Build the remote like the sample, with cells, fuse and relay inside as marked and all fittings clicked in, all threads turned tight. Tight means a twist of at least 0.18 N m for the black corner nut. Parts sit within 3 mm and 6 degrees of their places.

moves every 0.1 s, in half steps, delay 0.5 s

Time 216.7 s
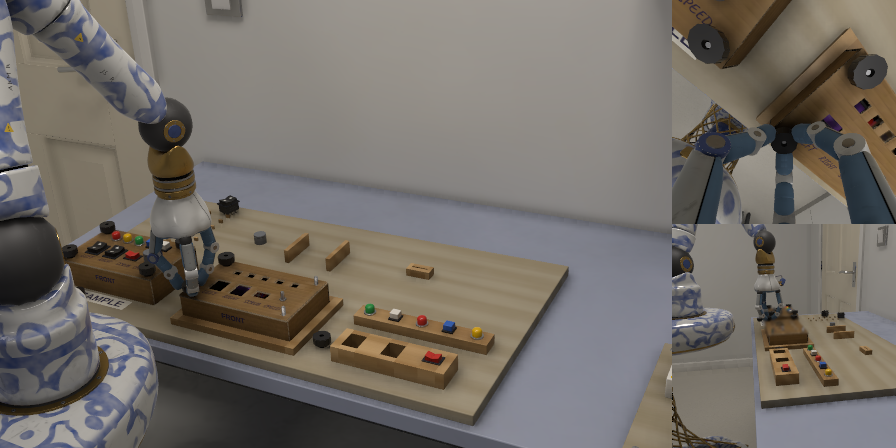C526 R429672559500600500597500475019t500482646i515509646m485509646e386548529

R500498500500522500500
hold
hold
R499500498500542500500
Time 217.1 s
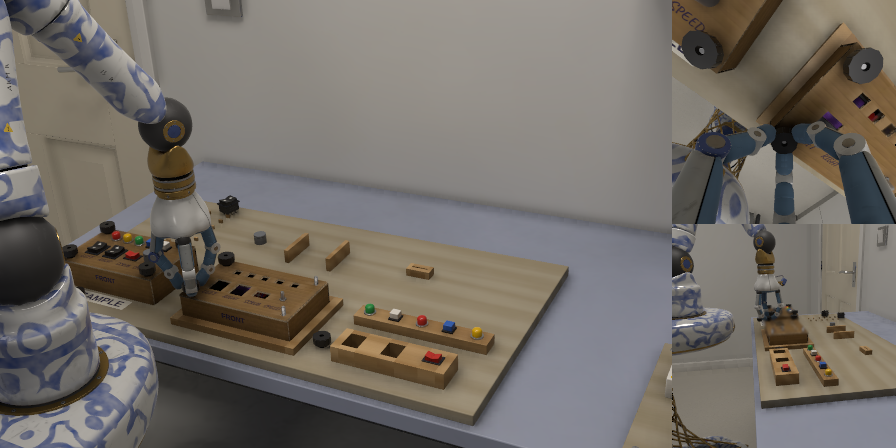C526 R429672559500600500593500462019t500482646i515509646m485509646e385548529

R499498498500578500500
R500498500500556500500
R500498500500520500500
hold
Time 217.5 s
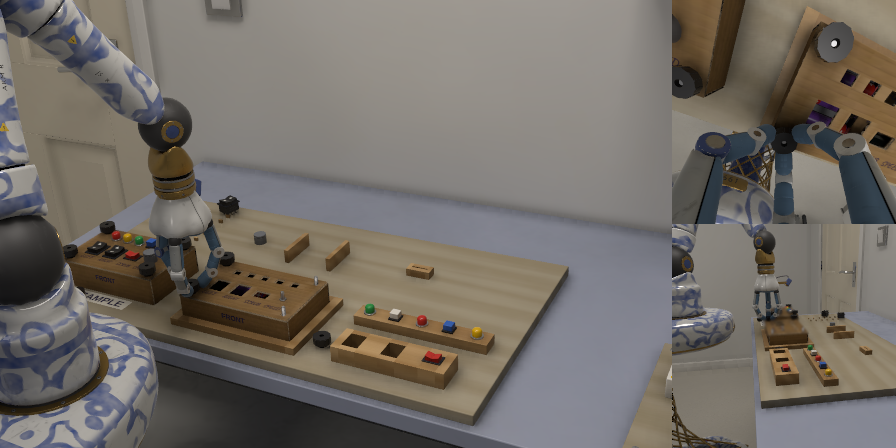C526 R429672560500600500580500441019t500482646i515509646m485508646e383549531

hold
R499498498500542500500e477514517
R499498498500578500500
R498500501500558500500
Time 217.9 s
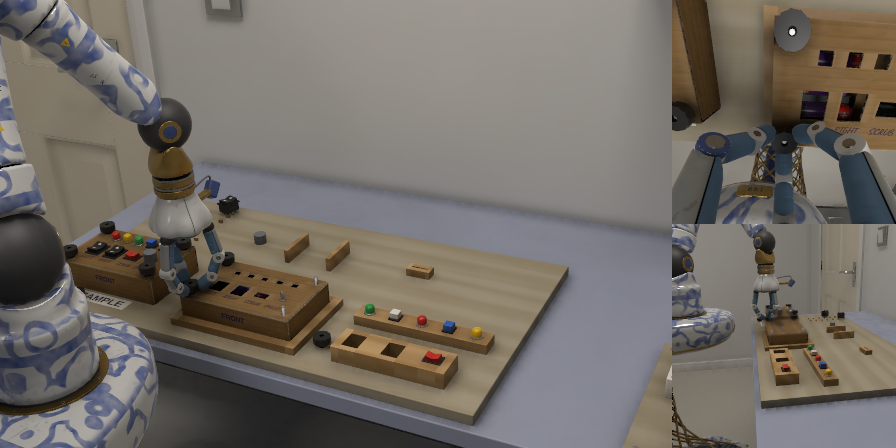C526 R429673560500600500554500416019t500482646i515509646m485508646e380551533

hold
R499498498500504500500
hold
hold
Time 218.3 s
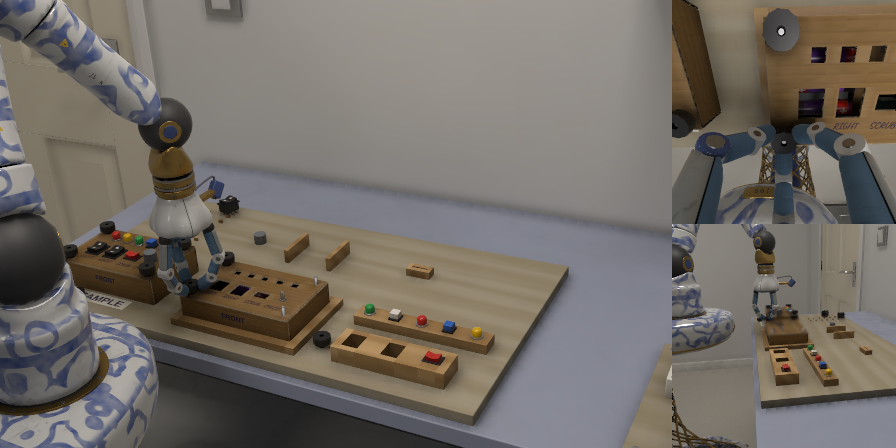C526 R429672559500600500542500409019t500482646i515509646m485508646e377552535

R499498498500542500500
R499498498500578500500
R498498501500558500500
hold
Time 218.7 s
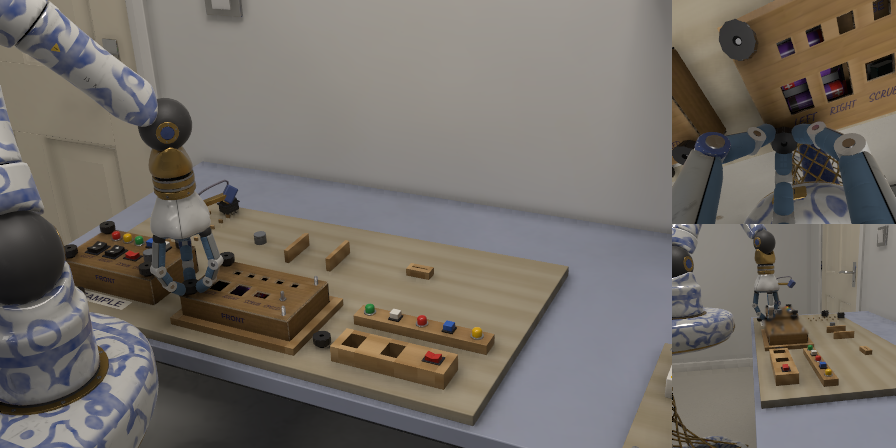C526 R429673559500600500517500401019t500482646i515509646m485508646e374554538

hold
hold
R499498498501542502500
R499498498501578502500
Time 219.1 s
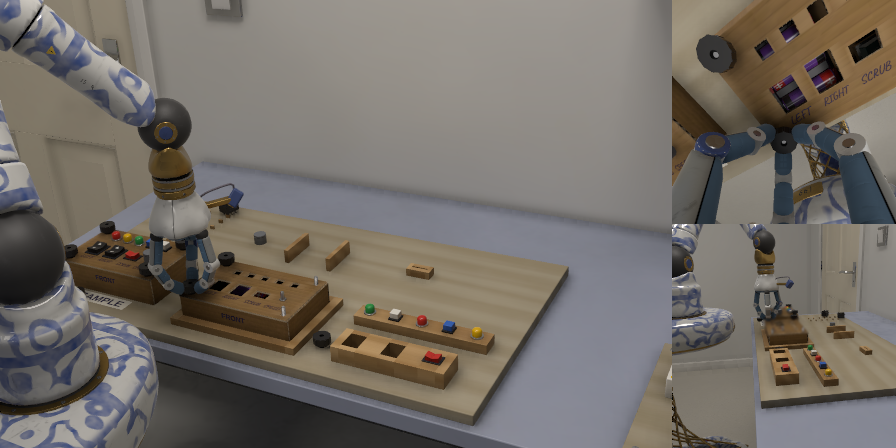C526 R429672559501600500488500401019t500482646i515509646m485508646e371557540

R498498501498558501500i480492489m518489489
hold
hold
R497498499500500500500
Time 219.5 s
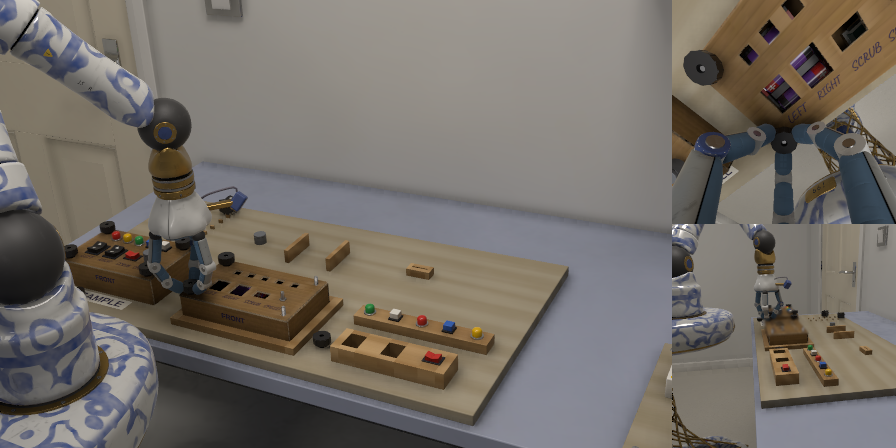C526 R429673559501600500479500402019t500482646i515509646m485508646e369557541

hold
Rt500511495i484494492m514491492
R498498501500504500500t500504499i494498498m505497498
R498498501500510500500t500499500i501500500m499500500
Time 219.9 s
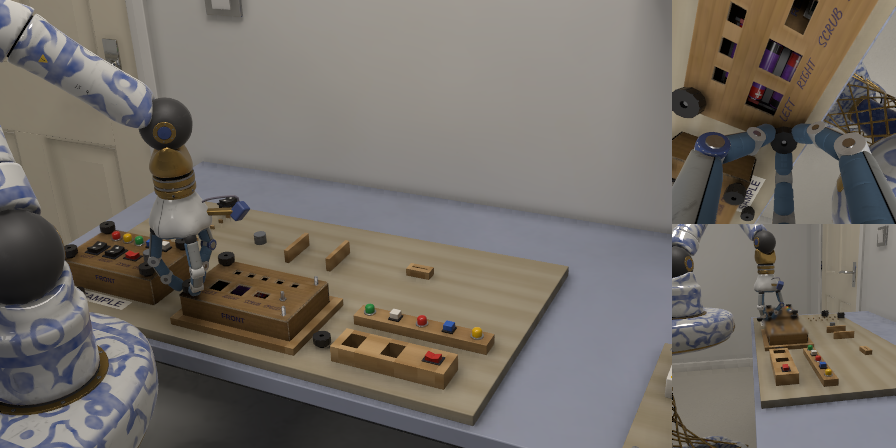C526 R429672559500600500444500417019t500482646i515509646m485508646e366562544

Rt500499500i501501500m499500500
R499496498500494500500t500499499i501501499m498501499
R499494498500454500500t500498499i500502499m498501499
R500492500500414500500t500496499i503503499m495503500
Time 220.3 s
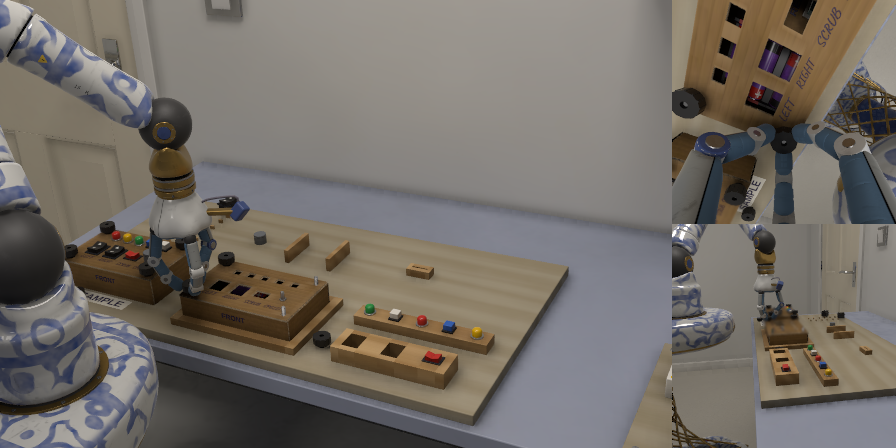C526 R429672559500600500443500418019t500482646i515509646m485508646e365562544

R502492499500396500500t500495500i504503500
R502494499500392500500t500497501
R500498500500392500500i502501501m498501501
R500500500500394500500
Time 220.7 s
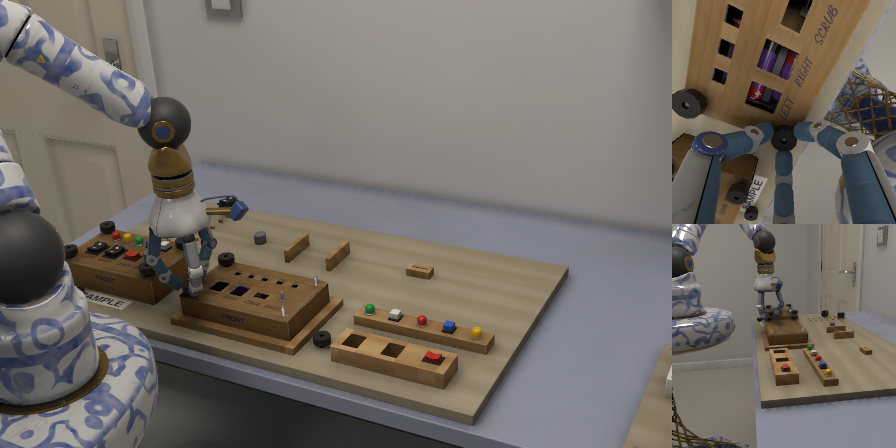C526 R429672559500600500445500416024t500479646i518509646m483509646e365562544

R500500500500394500500
R500498500500394500500e536482474
R500498500500394500500
R502500499500392500500
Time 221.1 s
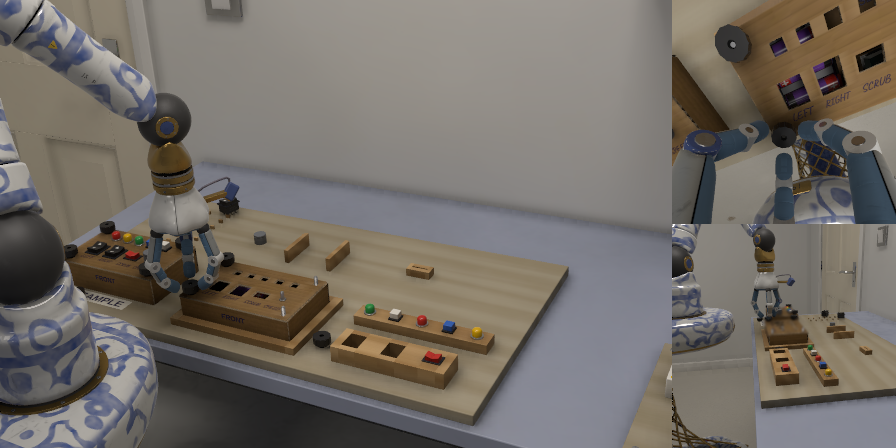C526 R429671559500600500520500402033t500475646i521512646m479512646e373554537

R502500499500394500500
R500500500500394500500
R500502500500392500500
R500504500500392500500
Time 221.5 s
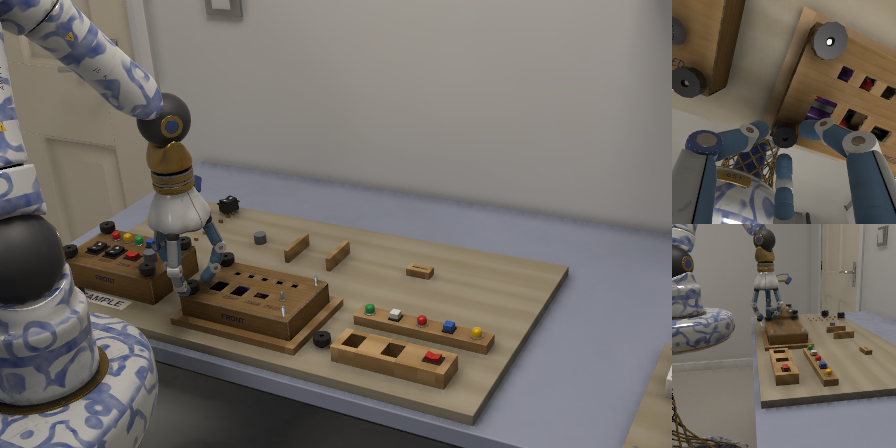C526 R429671559500600500585500447035t500475647i522513647m478513647e382548530

R500506500501394502500
R500506500500402500500
R500502500500438500500
R500500500
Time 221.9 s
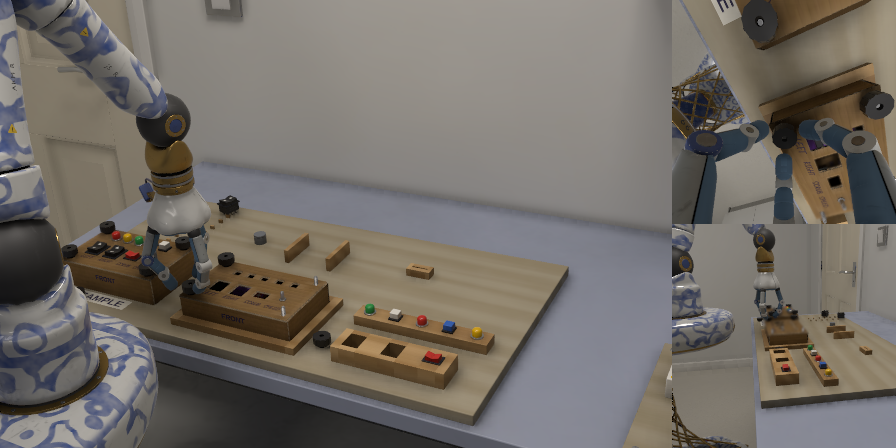C526 R429671559500600500597500526035t500475647i522513647m478513647e389546525

hold
hold
hold
Rt500503500i497499500m503498500
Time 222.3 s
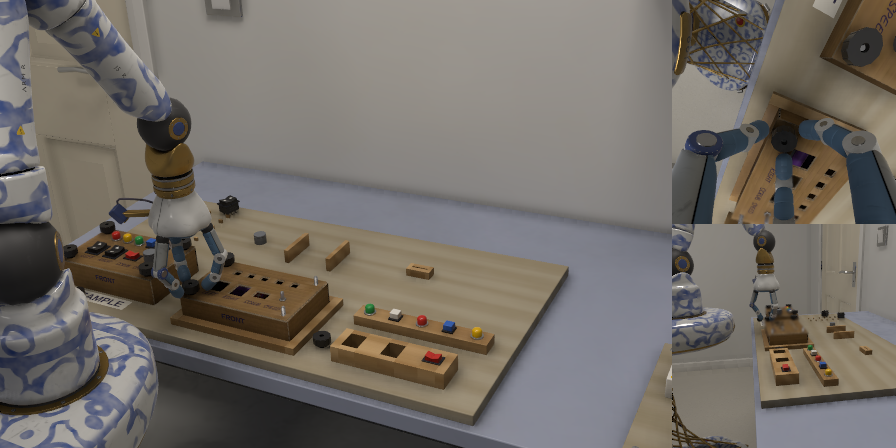C526 R429672559500600500554500584035t500475647i522513647m478513647e394545523

Rt500505500i495497500m505497500
R498500501t500505500
Rt500505500i495497500m505497500
Rt500505500i495497500m505497500
Rt500503500i495497500m501500500
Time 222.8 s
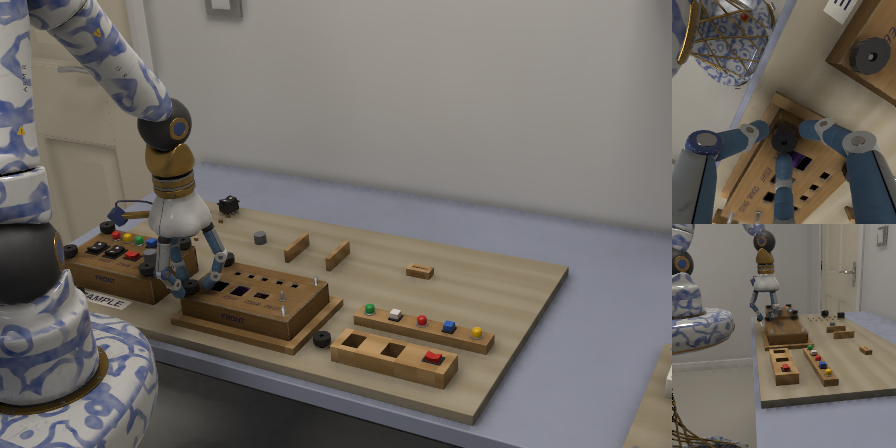C526 R429672559500600500550500586034t500475647i522513647m478513647e395545523

Rt500502499i498499499m503499499
Rt500508496i491495495m511494494
Rt500512494i486492491m517490491
Rt500512495i485492492m517490491
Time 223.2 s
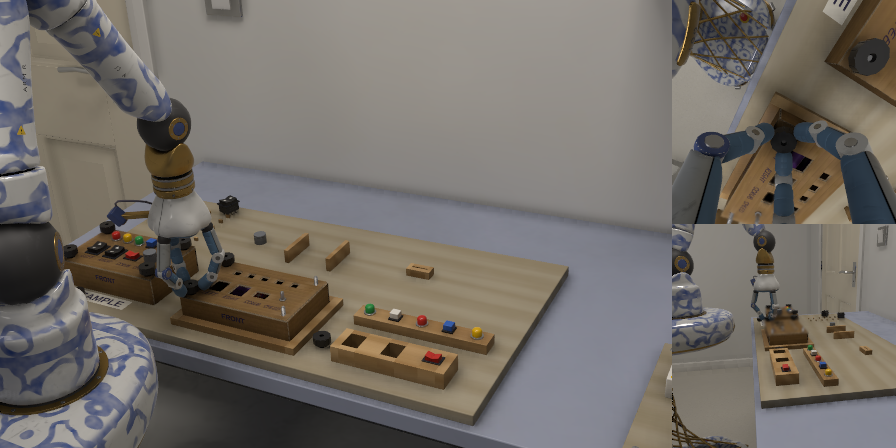C526 R429672560500600500551500586023t500481647i517510647m483510647e395545523

R500498500500504500500i486492492e493502504
R500500500500528500500t500512495
R500500500500554500500
R500500500500566500500
R500500500500564500500i484495493m514489492
R500500500500540500500
R500500500500514500500t500511495i483496492m513487492
